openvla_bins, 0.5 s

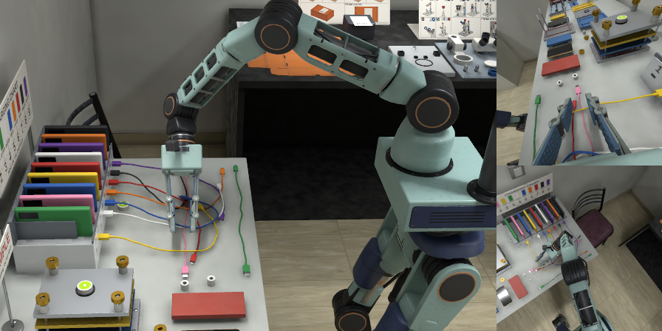R -152 134 1586, 3 97 -23, -100 1 -10, 32. Base. Camera 1041, 4 -85 -53

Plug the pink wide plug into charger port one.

132 183 109 129 131 129 43 128 128 128
